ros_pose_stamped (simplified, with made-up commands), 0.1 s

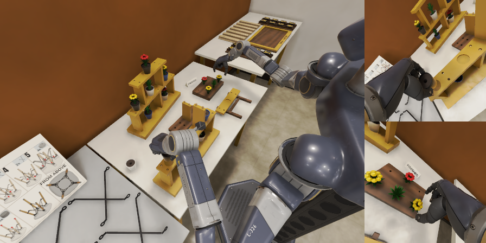R 598 -545 116, 0 0 -100, 100 0 0, 44, tips 15 6 125, 14 87 126, 6 43 74, -10 40 66, -21 39 59. L 469 247 235, 0 0 -100, -97 26 0, 25, tips 15 -19 124, 15 -71 126, 7 -45 62, -11 -43 56, -22 -42 51. Base. Camera 202 530 846, 37 -55 -74, -84 -54 -2
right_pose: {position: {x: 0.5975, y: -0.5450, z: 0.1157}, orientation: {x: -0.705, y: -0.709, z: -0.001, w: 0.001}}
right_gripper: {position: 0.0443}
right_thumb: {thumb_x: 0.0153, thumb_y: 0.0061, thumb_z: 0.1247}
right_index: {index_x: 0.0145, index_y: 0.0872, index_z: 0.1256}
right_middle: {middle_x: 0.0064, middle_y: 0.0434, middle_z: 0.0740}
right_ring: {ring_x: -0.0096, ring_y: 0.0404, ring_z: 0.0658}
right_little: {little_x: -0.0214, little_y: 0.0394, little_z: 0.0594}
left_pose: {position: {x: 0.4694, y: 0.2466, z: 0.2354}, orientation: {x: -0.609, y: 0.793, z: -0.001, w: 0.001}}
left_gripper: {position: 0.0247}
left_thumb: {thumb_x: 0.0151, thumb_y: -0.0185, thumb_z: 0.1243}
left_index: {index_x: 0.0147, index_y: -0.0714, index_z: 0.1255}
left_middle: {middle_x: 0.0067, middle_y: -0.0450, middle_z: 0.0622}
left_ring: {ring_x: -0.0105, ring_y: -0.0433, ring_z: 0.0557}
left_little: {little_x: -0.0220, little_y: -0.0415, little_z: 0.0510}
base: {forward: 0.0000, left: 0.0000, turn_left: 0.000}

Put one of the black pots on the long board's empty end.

right_pose: {position: {x: 0.5976, y: -0.5451, z: 0.1157}, orientation: {x: -0.705, y: -0.709, z: -0.001, w: 0.001}}
right_gripper: {position: 0.0439}
right_thumb: {thumb_x: 0.0153, thumb_y: 0.0062, thumb_z: 0.1248}
right_index: {index_x: 0.0145, index_y: 0.0874, index_z: 0.1256}
right_middle: {middle_x: 0.0065, middle_y: 0.0433, middle_z: 0.0732}
right_little: {little_x: -0.0211, little_y: 0.0393, little_z: 0.0589}
left_pose: {position: {x: 0.4690, y: 0.2468, z: 0.2317}, orientation: {x: -0.609, y: 0.793, z: -0.001, w: 0.001}}
left_gripper: {position: 0.0093}
left_thumb: {thumb_x: 0.0162, thumb_y: -0.0306, thumb_z: 0.1223}
left_index: {index_x: 0.0170, index_y: -0.0588, index_z: 0.1226}
left_ring: {ring_x: -0.0107, ring_y: -0.0437, ring_z: 0.0554}
left_little: {little_x: -0.0216, little_y: -0.0415, little_z: 0.0510}
base: {forward: 0.0000, left: 0.0001, turn_left: 0.000}
